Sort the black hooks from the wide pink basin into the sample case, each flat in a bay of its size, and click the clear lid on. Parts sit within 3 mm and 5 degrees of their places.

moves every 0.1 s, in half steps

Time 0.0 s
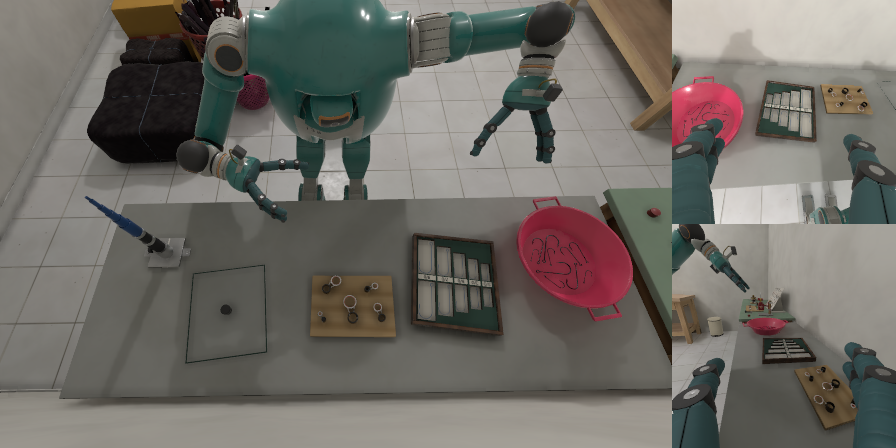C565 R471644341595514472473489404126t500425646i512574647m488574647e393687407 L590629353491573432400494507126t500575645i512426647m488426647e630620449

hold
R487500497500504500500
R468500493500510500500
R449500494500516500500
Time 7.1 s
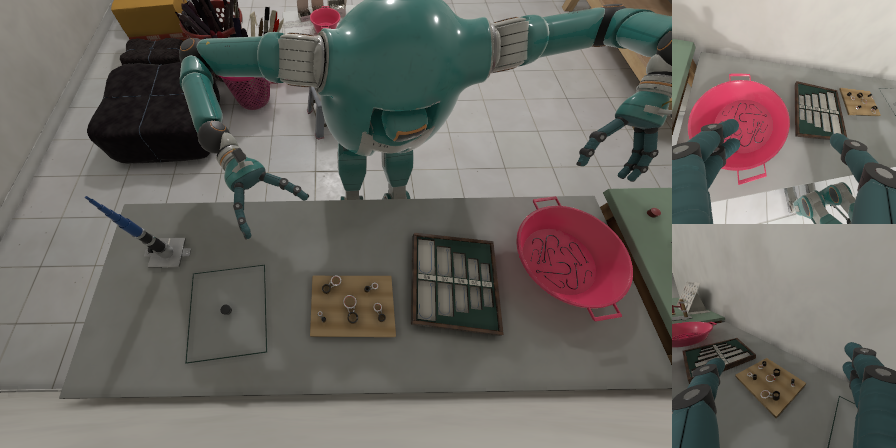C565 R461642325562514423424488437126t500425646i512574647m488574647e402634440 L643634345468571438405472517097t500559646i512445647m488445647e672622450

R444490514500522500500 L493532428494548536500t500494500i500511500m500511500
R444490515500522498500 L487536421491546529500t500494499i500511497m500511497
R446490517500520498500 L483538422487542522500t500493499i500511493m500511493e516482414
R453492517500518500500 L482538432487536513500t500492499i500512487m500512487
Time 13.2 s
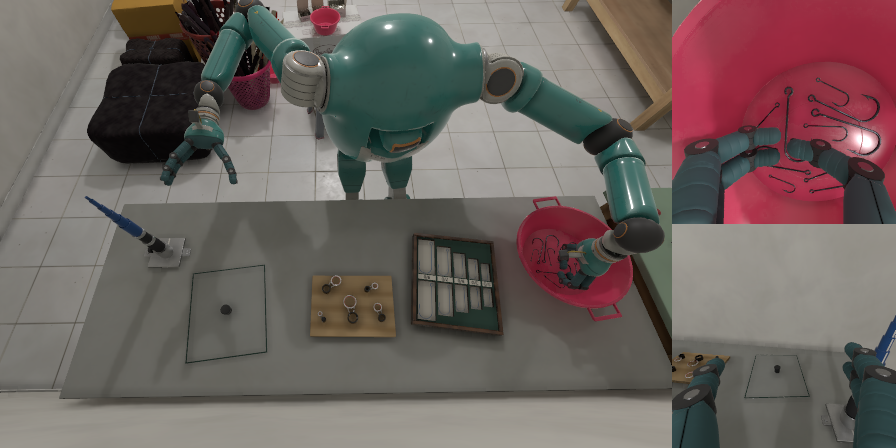C565 R416646349504514401401489495126t500425646i512574647m488574647e435630478 L649701308500600498511502599006t500512629i512489631m488489631e668650381

L497534503
L498522500
L500510500
hold
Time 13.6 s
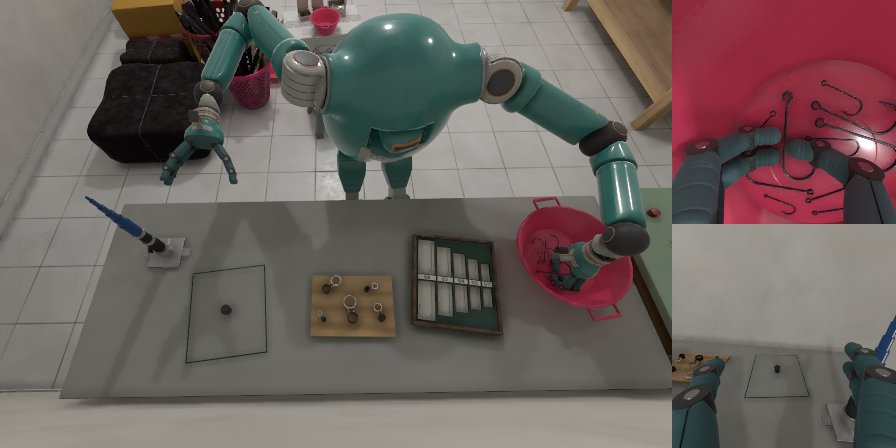C565 R416646349504514401401489495126t500425646i512574647m488574647e435630478 L649706308500600498511502599005t500511629i512489630m488489631e667652382

hold
Lt500496500i500505500m500505500
hold
Lt500496500i500505500m500505500
Lt500496500i500504500m500504500
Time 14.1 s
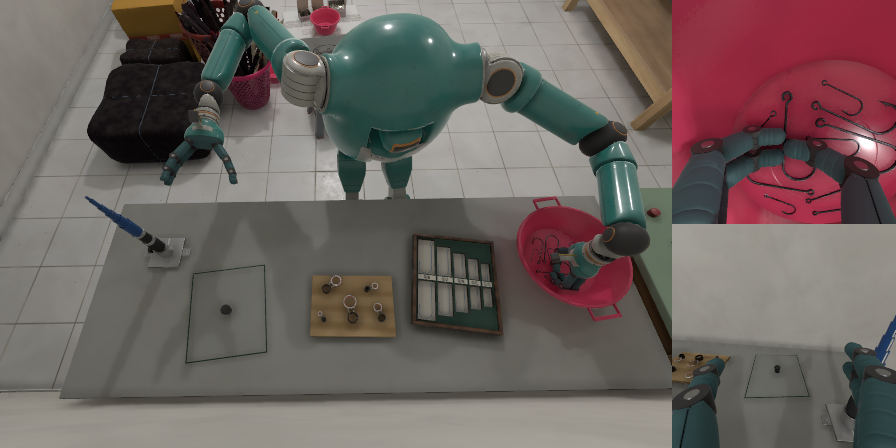C565 R416646349504514401401489495126t500425646i512574647m488574647e435630478 L649706308500600498511502599000t500508629i512494631m488494631e667652382

Lt500500499i500501500m500501500
Lt500498498i500502498m500502498
L500500500
L500490500t500497499i500502499m500502499
L500476500
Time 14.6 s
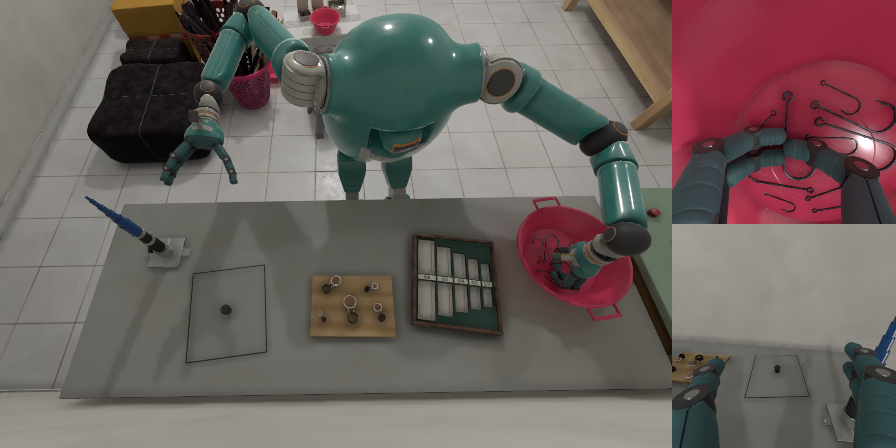C565 R416646349504514401401489495126t500425646i512574647m488574647e435630478 L649704308500600498511502599000t500508629i512494630m488494630e667652382

L500466500
L500470500
hold
L500496500
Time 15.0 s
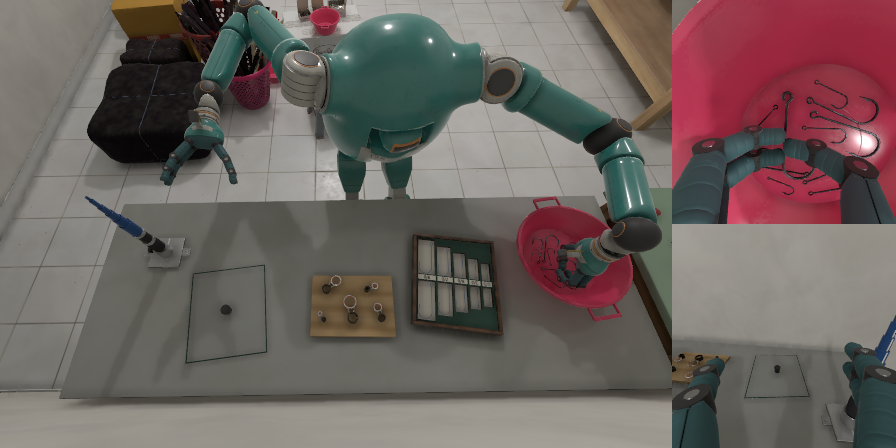C565 R416646349504514401401489495126t500425646i512574647m488574647e435630478 L649699308500600498511502599000t500508629i512494630m488494631e668650381

L500500500
hold
L496494499
L485482497500502500500
L470464495496512501500
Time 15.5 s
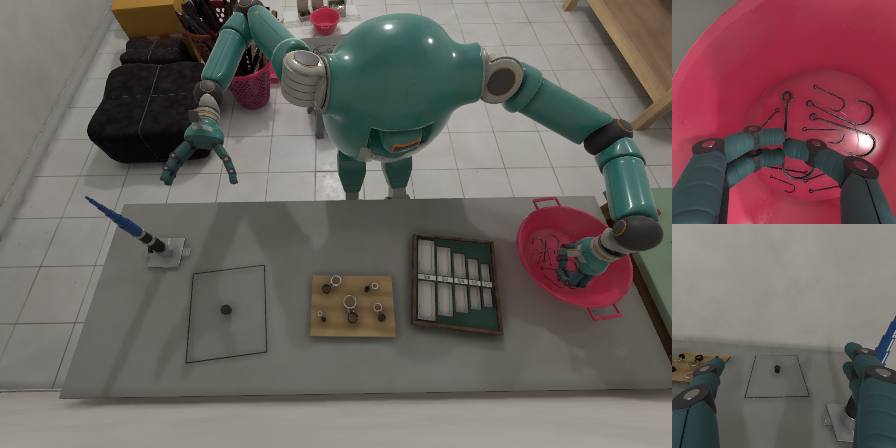C565 R416646349504514401401489495126t500425646i512574647m488574647e435630478 L646696308500600497513503599000t500508629i512494630m488494631e668649381

R500500500 L449446492490530500500
L429440486484542500500
L410448485479548499500
L397464483475550498500
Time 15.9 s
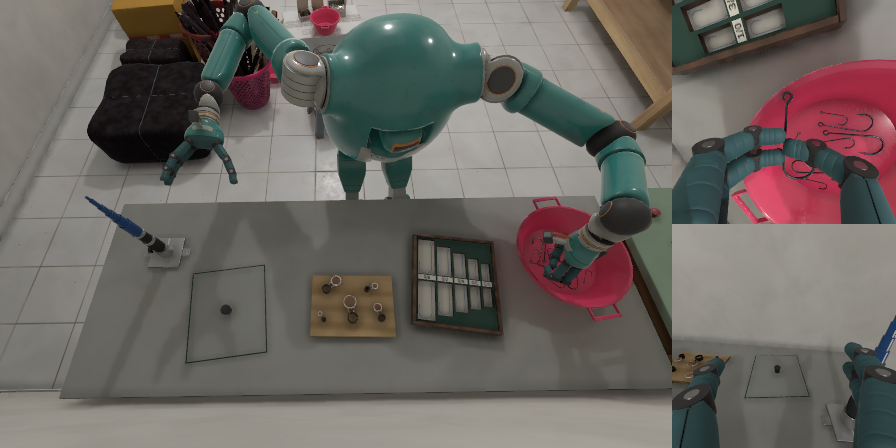C565 R416646349504514401401489495126t500425646i512574647m488574647e435630478 L629685305498599484544515589000t500508629i512494630m488494631e667647377

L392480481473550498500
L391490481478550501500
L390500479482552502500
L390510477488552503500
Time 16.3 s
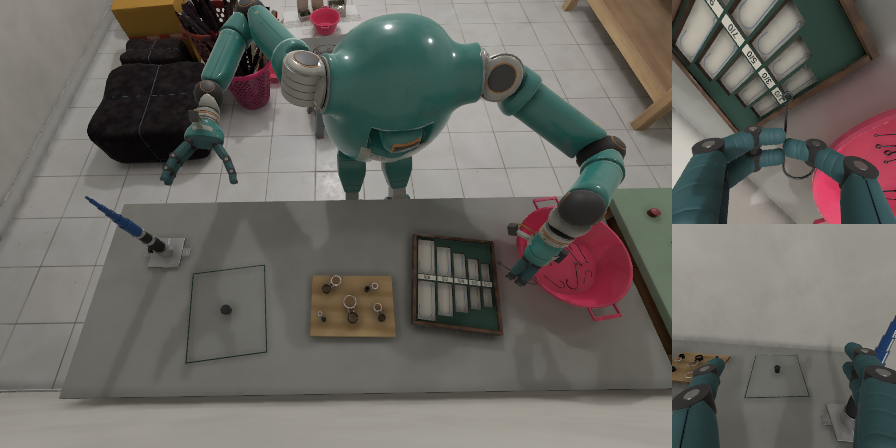C565 R416646349504514401401489495126t500425646i512574647m488574647e435630478 L605683300489595471573528562000t500508629i512494630m488494631e661652369

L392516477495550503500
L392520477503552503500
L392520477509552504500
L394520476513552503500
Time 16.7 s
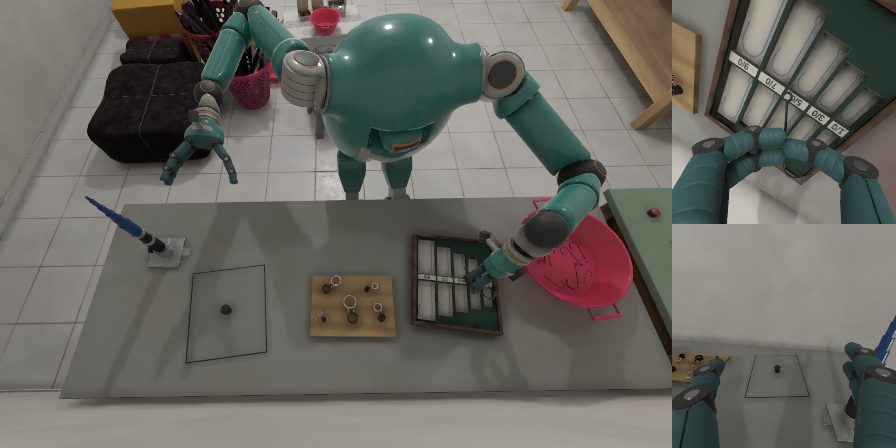C565 R416646349504514401401489495126t500425646i512574647m488574647e435630478 L583687295478595479590528534000t500508629i512494630m488494631e648657356

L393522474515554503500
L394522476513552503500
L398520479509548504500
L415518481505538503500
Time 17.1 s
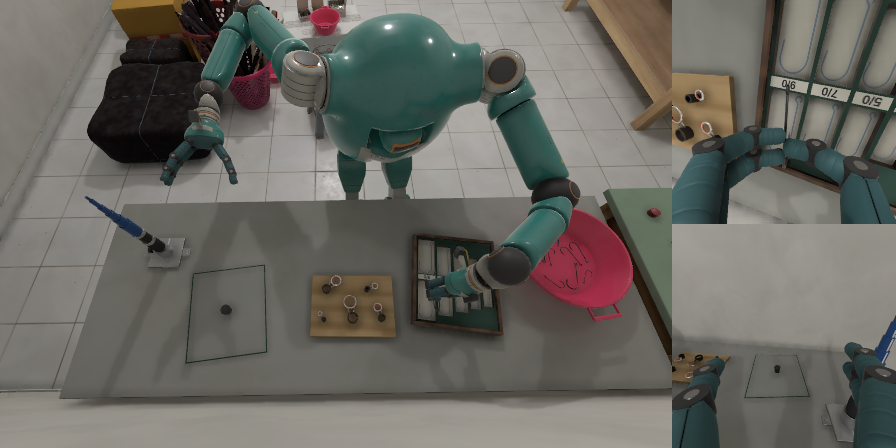C565 R416646349504514401401489495126t500425646i512574647m488574647e435630478 L557692290471596501596529497000t500508629i512494630m488494631e627657342

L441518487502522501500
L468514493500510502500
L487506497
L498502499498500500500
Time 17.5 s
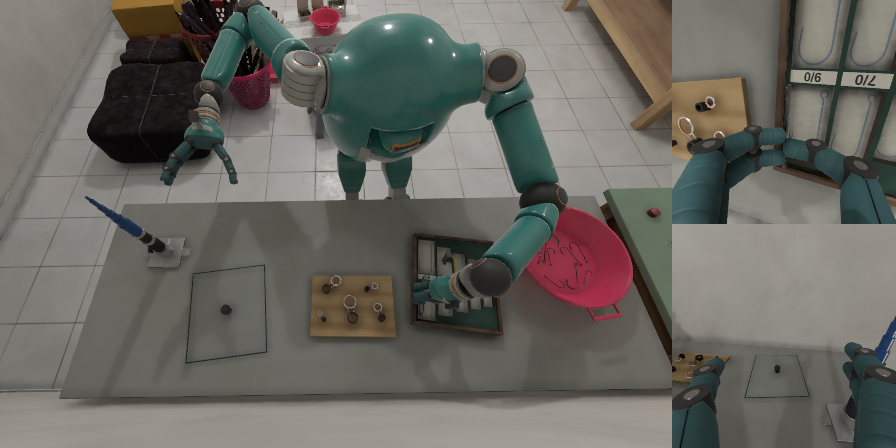C565 R416646349504514401401489495126t500425646i512574647m488574647e435630478 L551695289470595503595530490000t500508629i512494630m488494631e619657339

L500500500
hold
L500502500t500497497
L500508500
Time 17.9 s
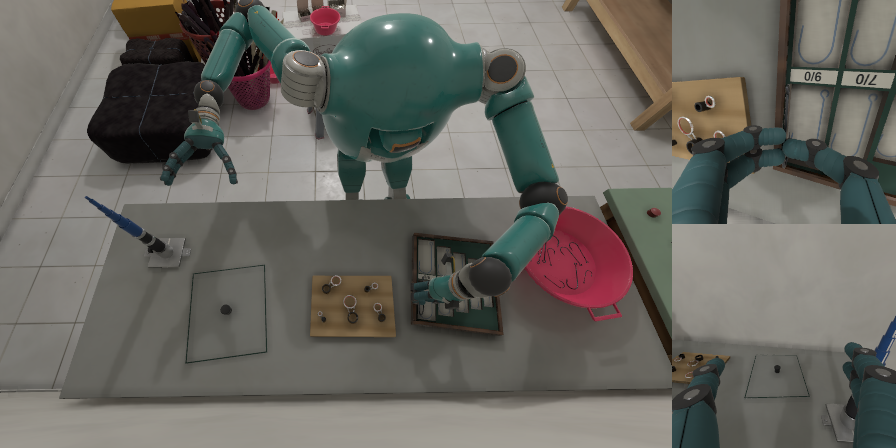C565 R416646349504514401401489495126t500425646i512574647m488574647e435630478 L551695289470595503595530490000t500508629i512494630m488494630e619657339

L500516502
L502524501
L502528500
L501528498
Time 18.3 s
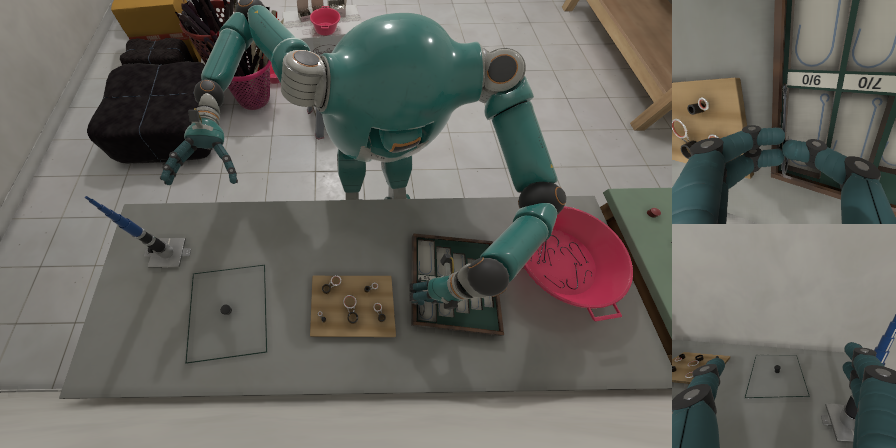C565 R416645350504514401401489495126t500425646i512574647m488574647e435630478 L551698289470595502595530489000t500507627i512492630m488492630e620658340

L502528500
Lt500498502m500505498
Lt500499501
hold
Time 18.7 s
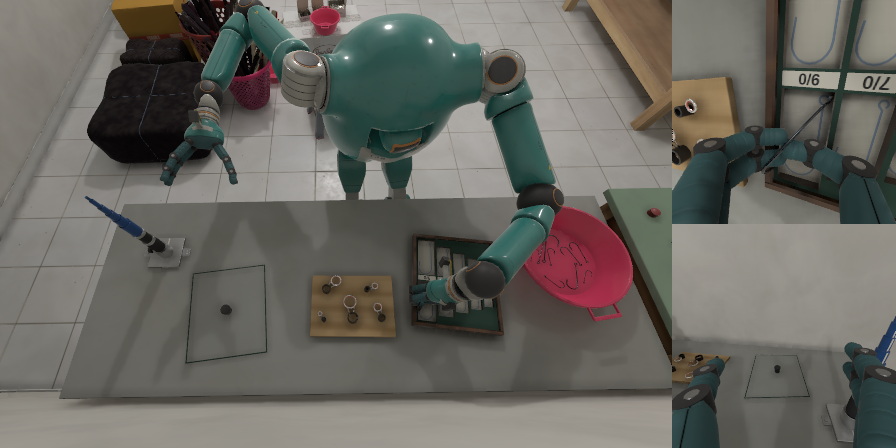C565 R416646349504514401401489495126t500425646i512574647m488574647e435630478 L551701289471596503595530490000t500506628i512495630m488496630e619660340

Li500502499
hold
hold
L500500500t500501501i500499500m500499500
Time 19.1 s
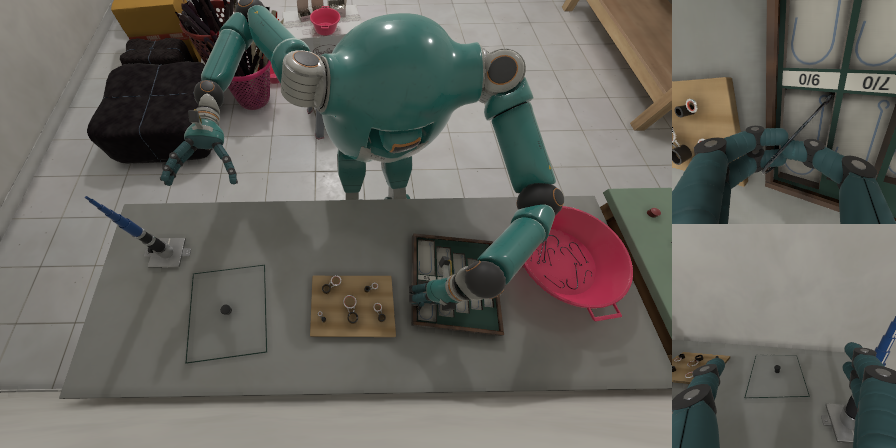C565 R416646349504514401401489495126t500425646i512574647m488574647e435630478 L551701289470595503595530490000t500506628i512496630m488496630e619660340

Lt500504501i500496500m500496500
Lt500506502i500494501m500494501
hold
hold
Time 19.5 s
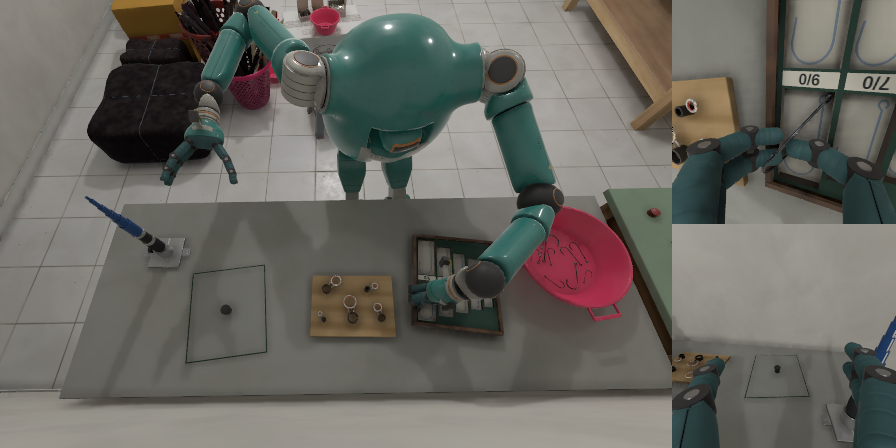C565 R416646349504514401401489495126t500425646i512574647m488574647e435630478 L551701289470596503595530490004t500511629i512490630m488490631e619660340

L500498500m500498500
L504486501t500501500i500499500
L515472501
L540464505498502499500
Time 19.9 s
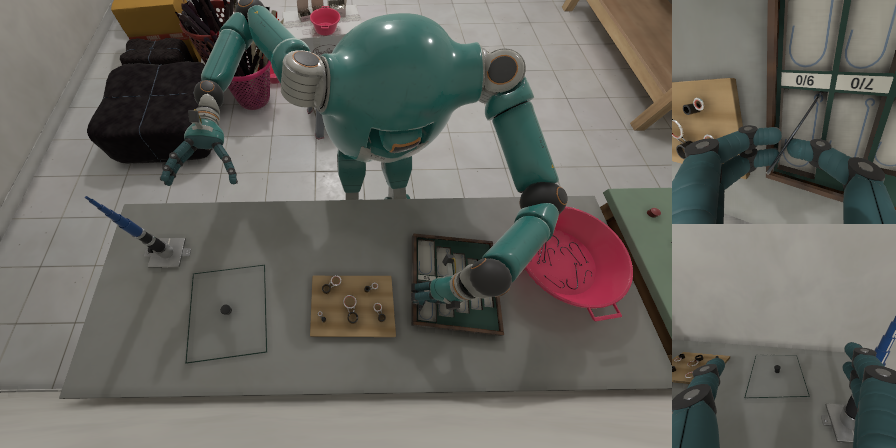C565 R416646349504514401401489495126t500425646i512574647m488574647e435630478 L554697289471596503595530489006t500512629i512489631m488489631e621659340

L568466510497502495500
L585472512494502493500
L594478513492502494500
L598482514492502494500
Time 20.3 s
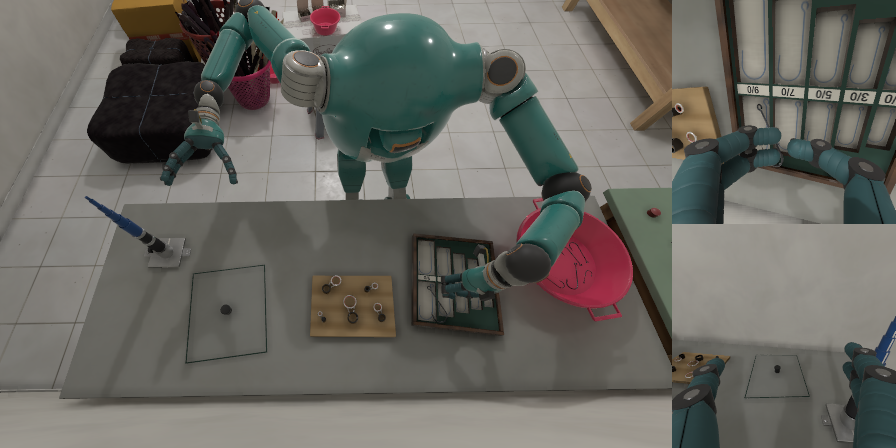C565 R416646349504514401401489495126t500425646i512574647m488574647e435630478 L573691292475597498596525486006t500512629i512489630m488489631e634656345

L598482514494504493500
L596482514494504491500
L595482512496502491500
L595484512496502491500
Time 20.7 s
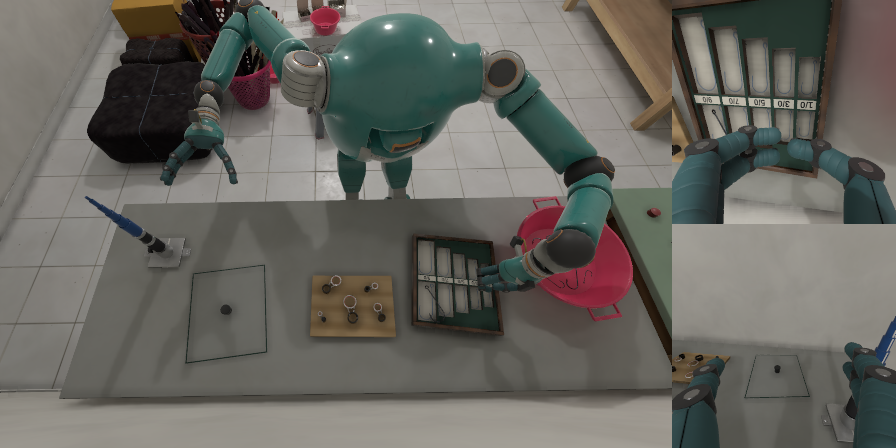C565 R416646349504514401401489495126t500425646i512574647m488574647e435630478 L594687295481598494597518484006t500512629i512489630m488489631e648652354

L597488512498502490500
L598494514500504490500
L598498514500504490500
L597502512502502491500e538472540
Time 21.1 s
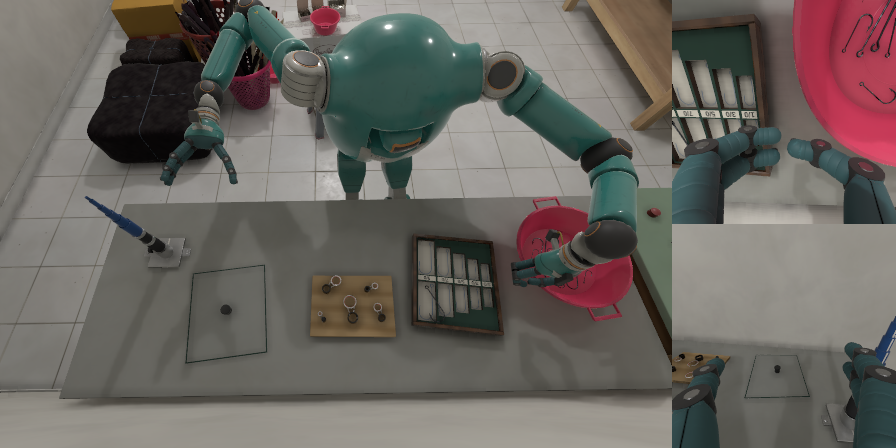C565 R416646349504514401401489495126t500425646i512574647m488574647e435630478 L616686298488599493598511481006t500512629i512489630m488489631e658647363

L597506512504502491500
L597514512504504491500
L595522510504504493500
L593526511505504495500
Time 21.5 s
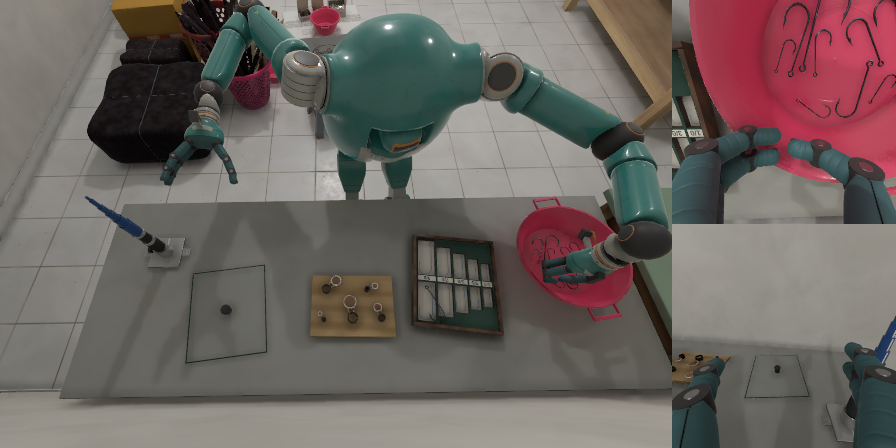C565 R416646349504514401401489495126t500425646i512574647m488574647e435630478 L638689300493600497598506479006t500512629i512489630m488489631e665643371

L593530511505504495500
L591532511504502493500
L585530511502502493500
L563526507501502496500
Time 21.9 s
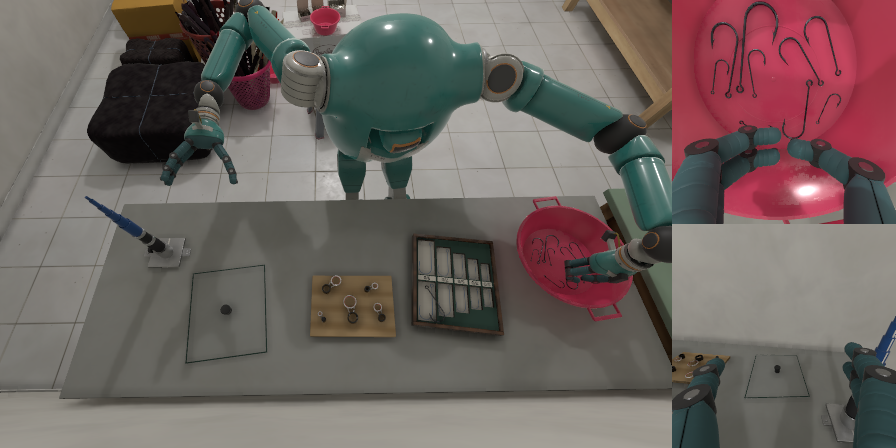C565 R416646349504514401401489495126t500425646i512574647m488574647e435630478 L657696303497600500597503477006t500512629i512489630m488489631e667642376

L542520504
L521512503
hold
L500500500
hold
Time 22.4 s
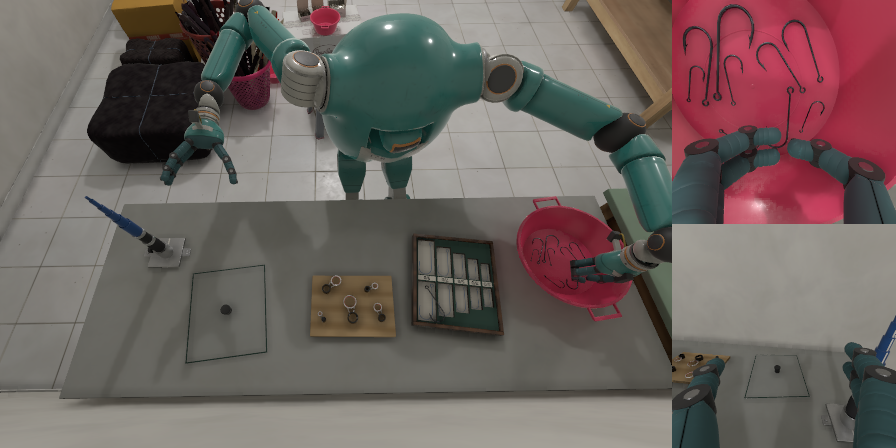C565 R416646349504514401401489495126t500425646i512574647m488574647e435630478 L661698303497600500597503476006t500512629i512489630m488489631e668642378

L500502500
L504510507
L506522515
L506530515
